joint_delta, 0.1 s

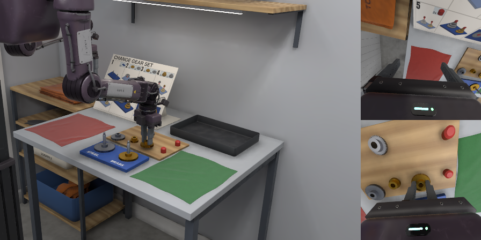R joints -1 1 2 80 -5 -78 17, 436 -237 42, 0 0 -100, -25 -97 0, 24. L joints 30 -3 8 70 -34 -102 28, 591 212 230, 0 0 -100, 0 -100 0, 110. Torso joints 945. Base. Camera -752 -1012 674, 83 44 -36, 48 -87 5

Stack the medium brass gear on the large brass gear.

R455494506601496444499488 L498499501503499499500500 B500500500
